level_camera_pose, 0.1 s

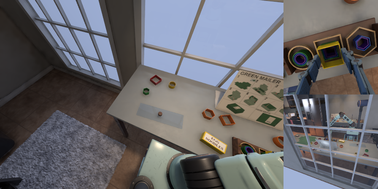R 705 612 32, -1 100 1, 90 1 -43, 57. Base. Camera 710, 0 82 57, 100 0 0
R676653258499600501590501457057 B500500500

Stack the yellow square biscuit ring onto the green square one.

R676653259499600501590501457048
